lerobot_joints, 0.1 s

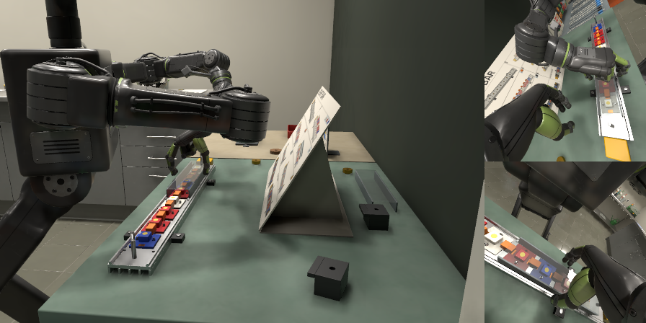R joints 82 4 -89 93 117 -80 -74, 279 93 53, 1 0 -100, -94 34 -1, 71, tips 16 3 124, 24 89 126, 7 90 125, -10 43 59, -22 40 54. L joints 91 66 -84 115 113 -66 -35, 397 197 133, 0 2 -100, -17 99 2, 26, tips 15 -27 124, 24 -67 126, 6 -68 125, -10 -40 66, -22 -39 60. Torso joints 376. Base. Camera 188 -927 368, 22 94 -28, 97 -23 0
{"right_j1.pos": 81.5, "right_j2.pos": 4.2, "right_j3.pos": -88.9, "right_j4.pos": 93.3, "right_j5.pos": 116.5, "right_j6.pos": -79.7, "right_j7.pos": -74.1, "right_grip.pos": 74, "right_thumb_x.pos": 15.6, "right_thumb_y.pos": 3.3, "right_thumb_z.pos": 124.1, "right_index_x.pos": 24.2, "right_index_y.pos": 89.1, "right_index_z.pos": 125.5, "right_middle_x.pos": 6.9, "right_middle_y.pos": 89.6, "right_middle_z.pos": 125.4, "right_ring_x.pos": -10.0, "right_ring_y.pos": 42.5, "right_ring_z.pos": 58.9, "right_little_x.pos": -21.9, "right_little_y.pos": 40.5, "right_little_z.pos": 54.1, "left_j1.pos": 91.4, "left_j2.pos": 66.4, "left_j3.pos": -84.4, "left_j4.pos": 114.9, "left_j5.pos": 113.0, "left_j6.pos": -65.8, "left_j7.pos": -34.9, "left_grip.pos": 27, "left_thumb_x.pos": 14.6, "left_thumb_y.pos": -26.6, "left_thumb_z.pos": 124.3, "left_index_x.pos": 24.3, "left_index_y.pos": -67.0, "left_index_z.pos": 125.9, "left_middle_x.pos": 6.4, "left_middle_y.pos": -67.6, "left_middle_z.pos": 125.4, "left_ring_x.pos": -9.6, "left_ring_y.pos": -39.9, "left_ring_z.pos": 65.8, "left_little_x.pos": -21.5, "left_little_y.pos": -38.9, "left_little_z.pos": 59.7, "t1.pos": 376.5, "forward.pos": 0.0, "left.pos": 0.0, "turn_left.pos": 0.0}

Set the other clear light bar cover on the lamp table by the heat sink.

{"right_j1.pos": 83.5, "right_j2.pos": 4.1, "right_j3.pos": -86.9, "right_j4.pos": 93.8, "right_j5.pos": 118.4, "right_j6.pos": -81.2, "right_j7.pos": -72.6, "right_grip.pos": 74, "right_thumb_x.pos": 15.2, "right_thumb_y.pos": 3.5, "right_thumb_z.pos": 124.1, "right_index_x.pos": 24.3, "right_index_y.pos": 89.9, "right_index_z.pos": 125.5, "right_middle_x.pos": 6.8, "right_middle_y.pos": 90.6, "right_middle_z.pos": 125.3, "right_ring_x.pos": -10.0, "right_ring_y.pos": 39.9, "right_ring_z.pos": 62.8, "right_little_x.pos": -20.9, "right_little_y.pos": 39.6, "right_little_z.pos": 58.2, "left_j1.pos": 91.3, "left_j2.pos": 66.5, "left_j3.pos": -84.5, "left_j4.pos": 114.9, "left_j5.pos": 112.9, "left_j6.pos": -65.7, "left_j7.pos": -35.0, "left_grip.pos": 28, "left_thumb_x.pos": 14.7, "left_thumb_y.pos": -26.4, "left_thumb_z.pos": 124.3, "left_index_x.pos": 24.5, "left_index_y.pos": -67.8, "left_index_z.pos": 125.9, "left_middle_x.pos": 6.5, "left_middle_y.pos": -67.5, "left_middle_z.pos": 125.6, "left_ring_x.pos": -9.6, "left_ring_y.pos": -39.9, "left_ring_z.pos": 65.8, "left_little_x.pos": -21.4, "left_little_y.pos": -38.9, "left_little_z.pos": 59.7, "t1.pos": 377.8, "forward.pos": 0.0, "left.pos": 0.0, "turn_left.pos": 0.0}
